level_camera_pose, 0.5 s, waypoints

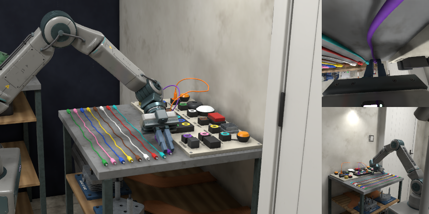R 32 590 1497, 28 57 -77, 94 -1 34, 11. Base. Camera 606, 1 29 96, 100 -2 0
R508648624528557423594499534011 B500500500

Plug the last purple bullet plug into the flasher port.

R508633626521578442594500533000
